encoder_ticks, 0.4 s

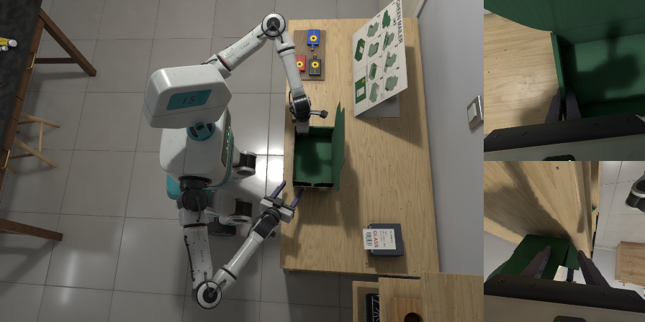R joints 61 78 -89 134 -102 17 -22, 389 -109 57, 39 76 -53, -92 38 -13, 69. L joints 110 36 -122 113 -88 63 73, 434 153 23, 11 -2 -99, 0 -100 2, 9. Torso joints 295. Base. Camera 391 -502 1606, -13 30 -94, 99 8 -11
2742,2935,1040,3570,884,2244,1800,69,3302,2463,661,3337,1048,2765,2881,9,295,0,0,2048

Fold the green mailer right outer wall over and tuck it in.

2600,2899,1193,3611,564,2281,1873,65,3300,2449,658,3331,1046,2772,2888,0,296,0,0,2048
